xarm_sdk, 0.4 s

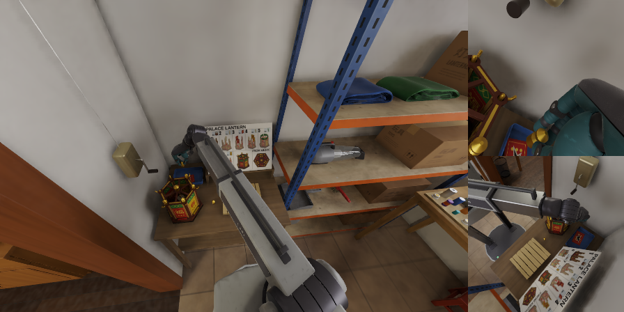R 645 405 253, 1 0 -100, 16 99 0, 5, tips 15 38 121, 24 61 123, 6 54 121, -8 29 64, -17 31 57. Base. Camera 36 166 880, 71 -5 -70, -7 -100 0
arm.set_servo_cartesian([645.4, 404.9, 253.1, -180.0, 0.4, 170.5])
arm.set_gripper_position(43)
arm.move_thumb(14.6, 38.0, 121.3)
arm.move_index(24.1, 61.1, 122.5)
arm.move_middle(6.4, 54.2, 121.0)
arm.move_ring(-7.7, 29.0, 64.2)
arm.move_little(-16.8, 31.0, 56.8)
base.move(0.0, 0.0, 0.0)

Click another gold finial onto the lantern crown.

arm.set_servo_cartesian([592.0, 462.1, 255.7, -180.2, 0.2, 179.0])
arm.set_gripper_position(0)
arm.move_thumb(17.6, 46.2, 118.2)
arm.move_index(22.4, 54.3, 120.6)
arm.move_middle(5.6, 54.4, 121.0)
arm.move_ring(-7.9, 29.1, 62.9)
arm.move_little(-16.1, 31.0, 57.7)
base.move(0.0, -0.1, 0.0)
